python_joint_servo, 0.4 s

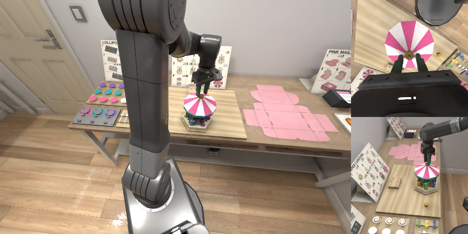R joints 43 24 88 0 68 -48, 340 -355 238, 0 0 -100, -8 100 0, 35. Torso joints 428. Camera -98 -31 685, 59 -24 -77, -38 -92 0
arm.servo_j([0.756, 0.420, 1.531, -0.002, 1.188, -0.836])
arm.gripper.move(0.035)
torso.move(0.428)

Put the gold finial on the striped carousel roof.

arm.servo_j([0.650, 0.362, 1.562, -0.001, 1.216, -0.779])
